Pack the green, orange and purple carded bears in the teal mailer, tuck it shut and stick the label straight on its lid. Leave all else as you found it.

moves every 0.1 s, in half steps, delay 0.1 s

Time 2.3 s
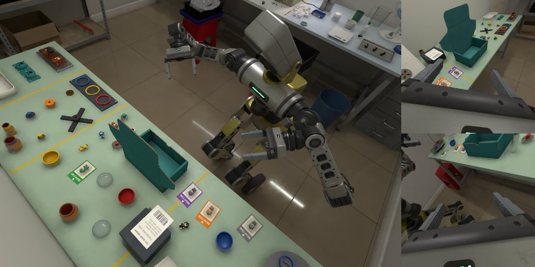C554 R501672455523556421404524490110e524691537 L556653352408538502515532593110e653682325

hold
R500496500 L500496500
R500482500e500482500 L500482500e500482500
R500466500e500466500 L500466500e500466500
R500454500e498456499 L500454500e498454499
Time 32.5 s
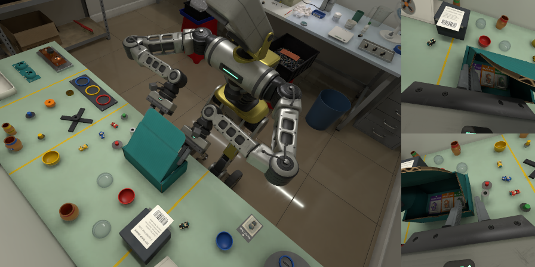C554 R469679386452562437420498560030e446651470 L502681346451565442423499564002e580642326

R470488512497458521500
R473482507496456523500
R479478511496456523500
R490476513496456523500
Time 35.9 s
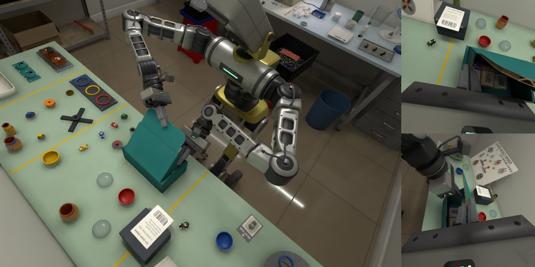C554 R490655367538543418451434443002e445627480 L502681346451565442423499564004e580642326

hold
L504498505
L519494523
L538488534503502499500e507488497
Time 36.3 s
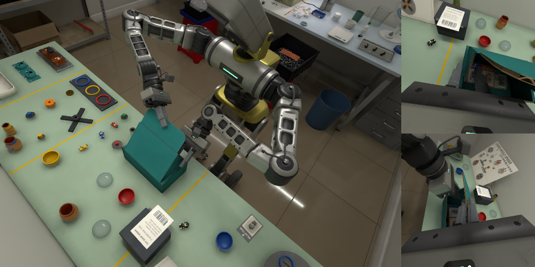C554 R490655367538543418451434443002e445627480 L503681346451565442423499564028e580642326

L556484519515512498500e564480487
L565482497529520498500e627476482
L553486473536526498500
L527490455539528497500
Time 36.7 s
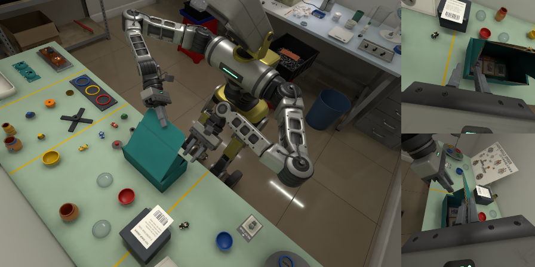C554 R490655367538543418451434443002e445627480 L514677350447571454428492569028e594639324

L491494441541528497500
L464498435540528498500
L448500432540530498500
L438502435540530498500
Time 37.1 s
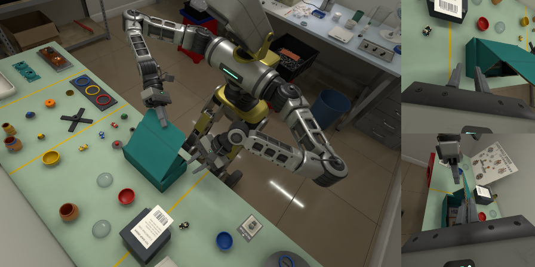C554 R490655367538543418451434443002e445628480 L513676338443581489444471577028e614638325

L425502453538526499500
L417502476533524499500
L412502508525520501500
L409504532519514500500
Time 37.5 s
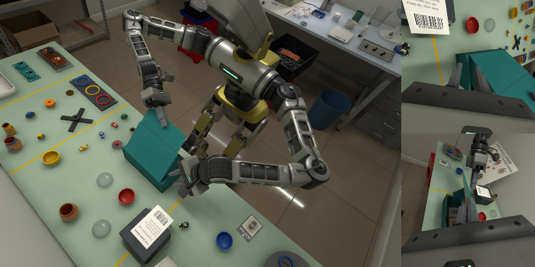C554 R490655367538543418451434443002e445628480 L497676327445580524459449576028e599641324

L408504541516510500500
R500502500499500502500 L411508545514510499540
R500506500490500508500 L419520550510508499540
R502512504482500515500 L432530552504504500525
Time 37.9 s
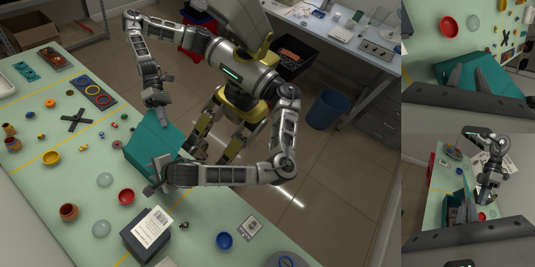C554 R490655367537542418452433444002e445628480 L477677336448575540466439571045e576644327

R504514505477500519500 L452528541
R507516504475500522500e496556511 L471522529
R507516504470500527500 L486518524
R504516505465500528500 L494514522
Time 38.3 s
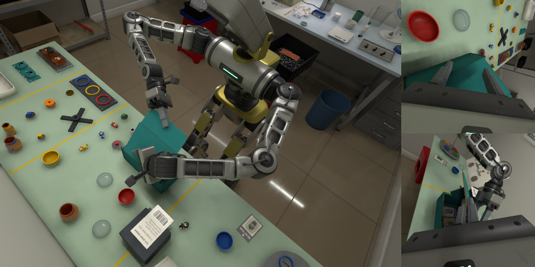C554 R491657368532534412462419455002e445633482 L466683345449575543468437571070e565646332

R503516507464500530500 L501508514
R504516505464500530500e519604523
R502518501464498530500e528606519
R501518498464498530500e536604517
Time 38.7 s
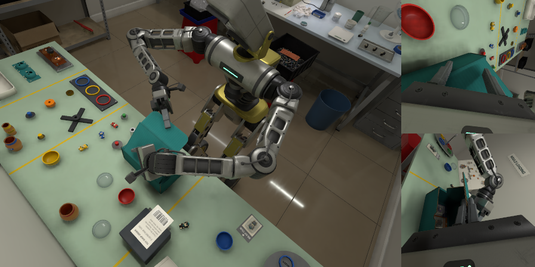C554 R492661369526516405482404478002e447654487 L466685348448575542468438571070e565647332

R502518497464498530500e546600516
R502518497465498528500e553594513
R499518495465500528500
R496518495464500530500
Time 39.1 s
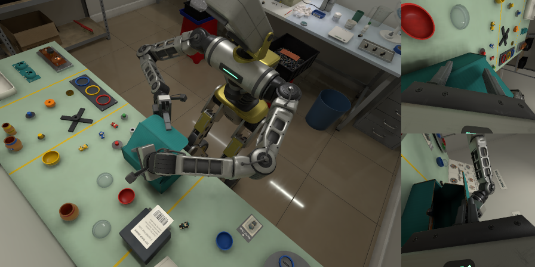C554 R493665369525497403504400504002e457676491 L466685348449575542468438571071e565647332

R498516496470500527500
R498512496477500519500
R499508497487500511500
hold
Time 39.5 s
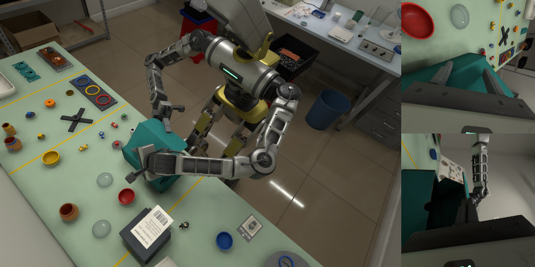C554 R492668369527480406523406527002e464685491 L466685348449575542468437571071e565648332

hold
R499500497500500500516 L499498502500502500500
R499502497501500498500 L501498503499504502500
R498514496506500494500
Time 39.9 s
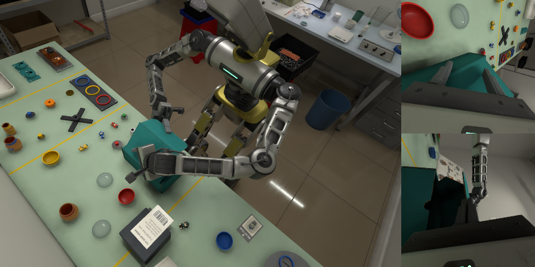C554 R492669369528479406524407528002e464686491 L466685348449575543468438571071e565647332

R497528493513500489500
R497524493517500487500 L500500500500500500500
R498518496517500487503 L500500500
R497516498518502485500 L500500500500502500500
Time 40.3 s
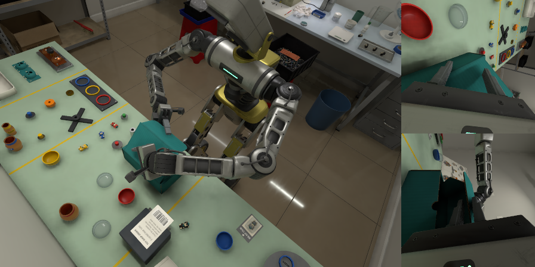C554 R492672368527484405518404521019e464685491 L466684348449574543470438572070e565648332

R498516499519502483505
R498516499522500483500e495494501 L500500500500502500500
R498516499522500483504 L500500500499502502500
R500518500525500482500
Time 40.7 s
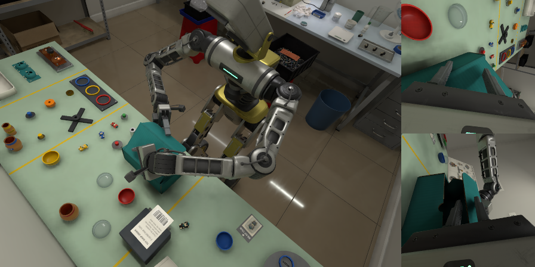C554 R492674368525493403506401509029e463684491 L466684349449574543471438573070e565648332

R500518500526500480505 L500502500497502501500
R499516502526500480500 L502502501497504501500
R497516501527500479505 L502502501496506502500
R498514499527500479500 L502502501495506504500
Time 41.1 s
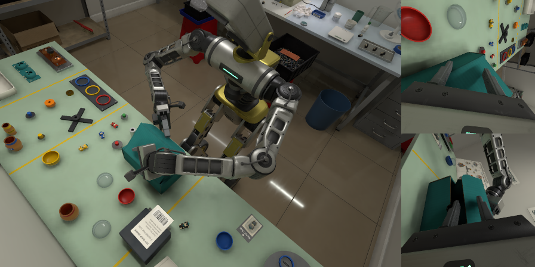C554 R492677368525506403492401491039e462683491 L466684349449575543473439575070e565648332

R500510500527500479500 L503500502495508504500
R500510500527502479500 L503500502495510504500
R500506500527502479500 L503500502495508504500
R502504501527500479503 L502502504495508504500
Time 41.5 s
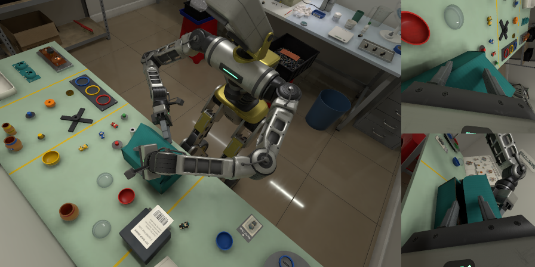C554 R492680368527520406477407473044e460681489 L466685349449575543480441578070e566648332

R501502503524500479500 L502504504495510504500
R499504502524500479500 L505506503493510503500
R499504502524500479500 L505506503493508503500
R500508500517502487500 L505508503493508503500
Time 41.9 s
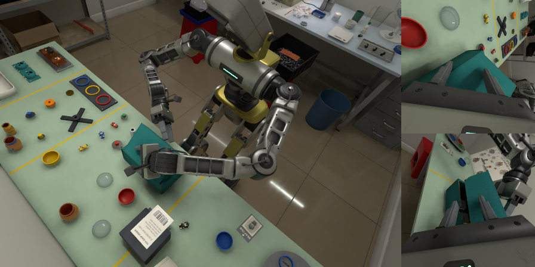C554 R493680369532532411463418457047e458678486 L467684349449574543487444582070e566648332

R500514500 L505510503492510505500
R501520503 L505510503490514506500
R501524503500500500500 L507510504489516507500
R501524503 L508510507489518507500
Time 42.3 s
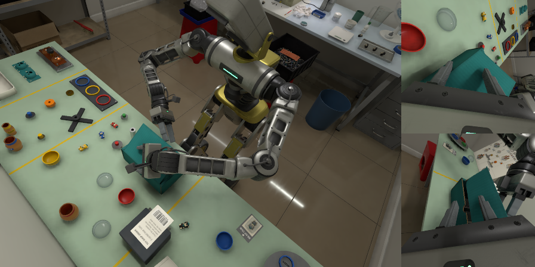C554 R494683370533537413458423451047e458678486 L467684350448574543496448585070e568649331

R501524503 L509510505487518506500
R501522503 L507510504487518506500
R501518503 L506510501490514506500
R500510500 L504508500493508503500
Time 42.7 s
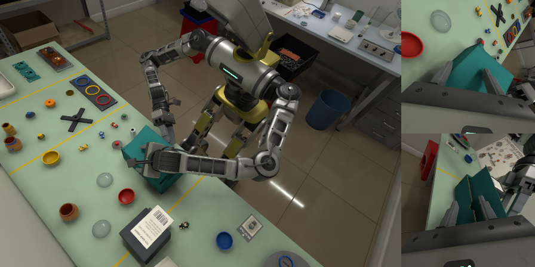C554 R495688371534537413458423451047e459680488 L469685351449574543510455589070e568649331

R497504498
hold
hold
R502480504500502500460
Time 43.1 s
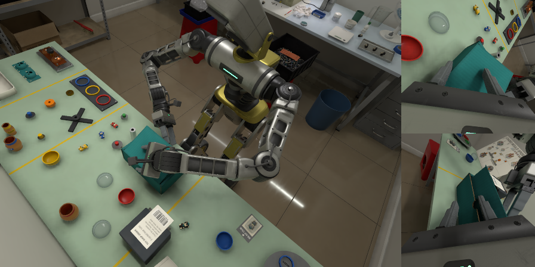C554 R495689372534537413458423451047e459680488 L469685351449574543514458589070e569650331

R507458509500502500460 L503502499
R499434497500500500461 L504482493498502499500
R489422484 L506462482493502500500
R482418475 L517464464478506506500
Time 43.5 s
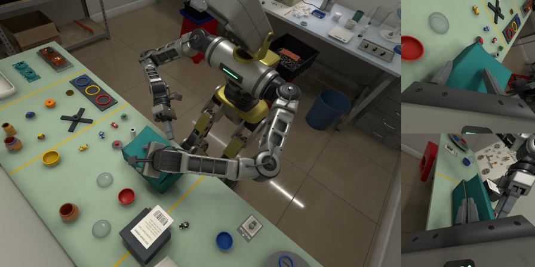C554 R495679371533537413458423451000e458678487 L469682350449575543515458590070e569649331

R477428472 L532484449463512508460
R470470461 L538500444457514509460
R462518454 L538506448455514508460e544480484
R479550476 L538508448455514508500e550482486
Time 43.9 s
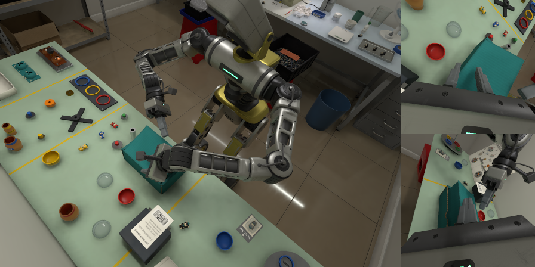C554 R489669364534537413458424451000e454674478 L476679339447581526524485596030e576644328

R501562503 L538506448456516511500
R509560512 L538508448455516508500
R507554509 L538508448455514508500
R504544505 L538508448457514509500
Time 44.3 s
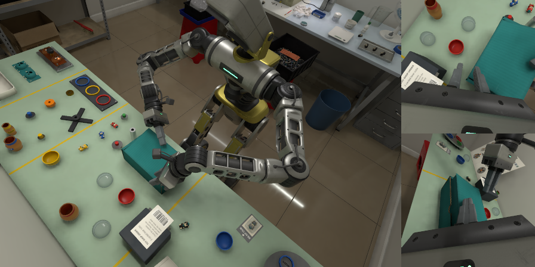C554 R488681364534537413458423451000e457677479 L485681327443582504535520591026e587641325

R501532503 L538506448457514509500
R501518503 L537506450455514508500
L536504451454514510500
R500502500 L536504451457514509500
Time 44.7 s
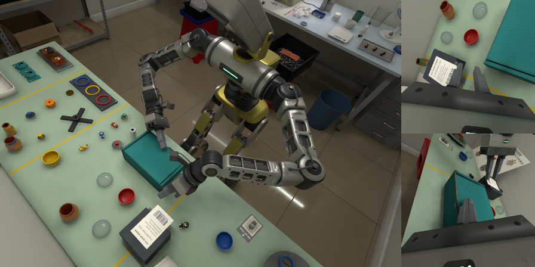C554 R489686364534536413458423452000e458680481 L493682316436575483542552574026e599641324

L533504452460514509500
L527502462468510507500
L519500476478506506500
L509500489489504503500
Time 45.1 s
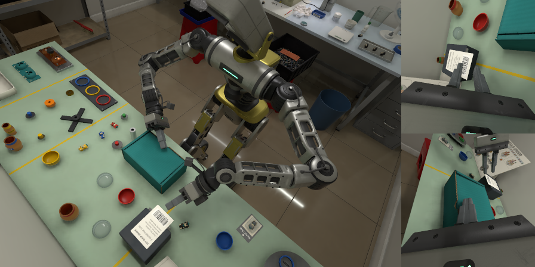C554 R489686364533537413458423451000e458680482 L500682307429564470544573553026e610643325

hold
hold
hold
R496478502503502499500 L488516493
R491456504507504497500 L477530488
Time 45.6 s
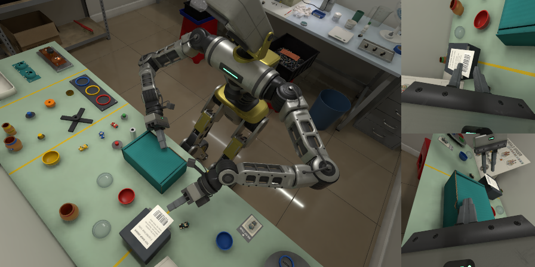C554 R489686364534537413458423451000e458680481 L500682306429563469544574550026e611643325

R476456509513508489500 L476530486
R463472515521512484500 L480522483e480504498
R459484518525514482500 L481514482e480500498
R458492519526514480500 L482508483e480498498
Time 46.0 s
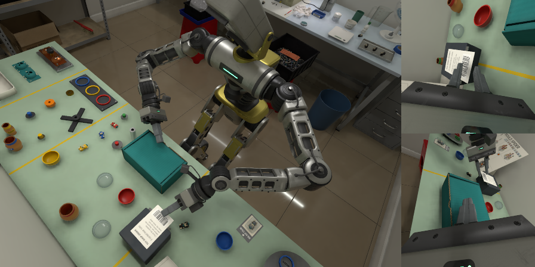C554 R484678366531543415450432447000e455675481 L495688303429563469544574551026e606646325

R458494519525514482500 L489500487
R459494518525514482500 L493488491
R459494518525514482500 L496482495
R458494519525514482500 L498484496500500500474
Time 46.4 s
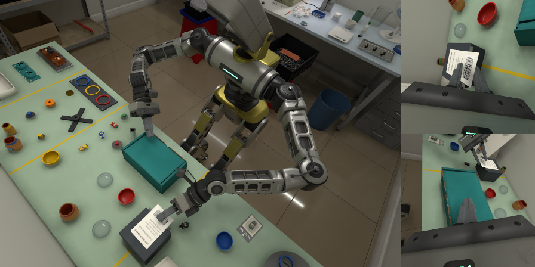C554 R475677370529555421435451442000e452670482 L493688300429563469544574551026e603645324

R458494519525514482500 L498492496
R458494519525514482500 L498494496
R458494519525514482500 L498482496
R458494519525514482500 L494466494
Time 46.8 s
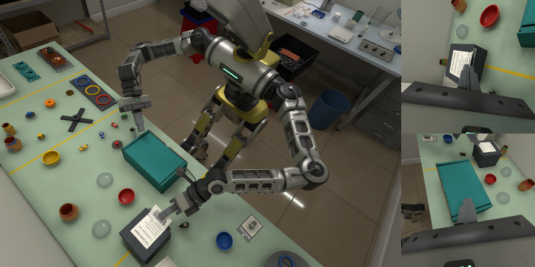C554 R466675375530564430423472442000e450665481 L493686300429563470544574551000e603644324

R461494519525514482500 L492456490
R464494518524514484500 L492452490
R472494516517510487500 L492446490
R482496510512506491500 L492444490
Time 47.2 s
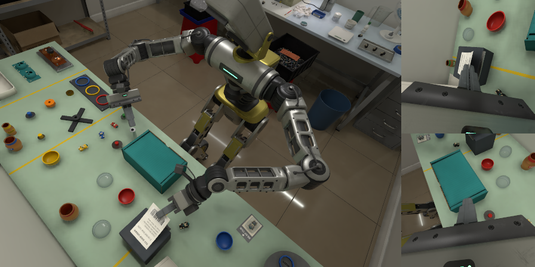C554 R457674379532572439415494448000e448661479 L491677298429563469544574551000e602640324

R491498504507504497500 L496446495
R497500501 L500452500
R500500500500500500500 L501472503
R500500500 L499490502
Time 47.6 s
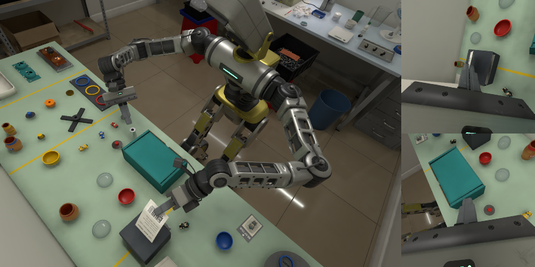C554 R454673381533574442413500450000e448659478 L490665297429563469544574551000e601636324

L500500500
hold
hold
hold
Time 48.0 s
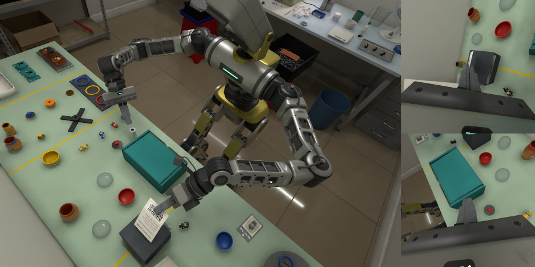C554 R454673381533574442413500450000e448659478 L490664297429563469544574551000e601636324

L496502526
L492500553
L489500570
L488500579e488492500
